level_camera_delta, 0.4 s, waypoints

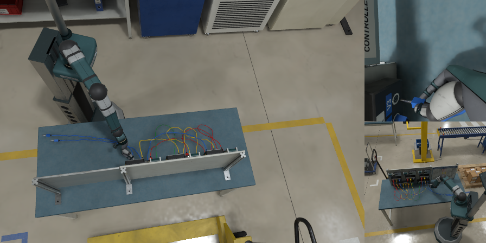R -133 1850 451, 73 27 -62, -36 93 -3, 1, tips 16 37 124, 16 60 125, 6 45 62. Base. Camera 2802, 10 92 37, 99 -11 0

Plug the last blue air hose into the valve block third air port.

R502500494506510493499t503514495i503484494m500500500 B500500500
